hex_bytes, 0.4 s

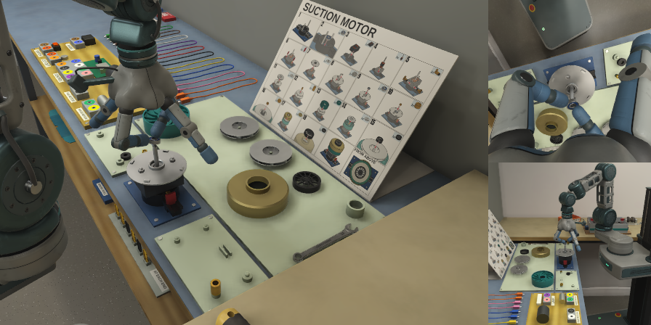R -162 429 649, 0 100 0, 45 0 89, 16, tips 0 -16 128, 124 0 138, 0 19 131, -124 0 138. Base. Camera 1349, 1 58 81, 100 -1 0

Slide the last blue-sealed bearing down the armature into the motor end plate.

7EA83A7BE80E7EF7FFEB88008008008008008008007E27DD800800800800800800
